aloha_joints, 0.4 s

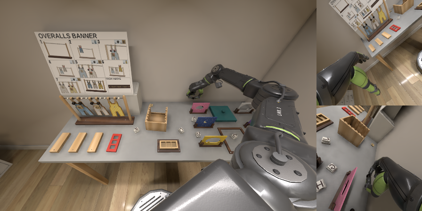R joints 75 75 -82 60 126 -72 -77, 460 -526 88, -1 0 -100, 59 80 -1, 3, tips 18 33 106, 18 59 108, 6 44 67, -10 40 59, -21 39 54. L joints 137 107 -108 104 106 -89 -32, 328 482 240, 0 -1 -100, -81 58 -1, 96, tips 15 12 123, 21 -106 124, 4 -106 125, -13 -107 122, -28 -104 102. Torso joints 439. Base. Head -30 44. Camera 93 -41 563, 63 -36 -69, -49 -87 0
[2.388, 1.860, -1.880, 1.818, 1.851, -1.546, -0.557, 1.00, 0.015, 0.012, 0.123, 0.021, -0.106, 0.124, 0.004, -0.106, 0.125, -0.013, -0.107, 0.122, -0.028, -0.104, 0.102, 1.308, 1.312, -1.434, 1.045, 2.199, -1.252, -1.350, 0.03, 0.018, 0.033, 0.106, 0.018, 0.059, 0.108, 0.006, 0.044, 0.067, -0.010, 0.040, 0.059, -0.021, 0.039, 0.054, 0.439, 0.000, 0.000, 0.000, -0.517, 0.767]

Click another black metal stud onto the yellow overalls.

[2.388, 1.860, -1.880, 1.817, 1.851, -1.546, -0.557, 1.00, 0.015, 0.012, 0.123, 0.021, -0.106, 0.124, 0.004, -0.106, 0.125, -0.013, -0.107, 0.122, -0.028, -0.104, 0.102, 1.361, 1.478, -1.393, 1.599, 1.989, -1.053, -0.777, 0.00, 0.018, 0.038, 0.103, 0.020, 0.052, 0.104, 0.006, 0.044, 0.063, -0.010, 0.041, 0.056, -0.021, 0.041, 0.051, 0.439, 0.000, 0.000, 0.000, -0.516, 0.767]
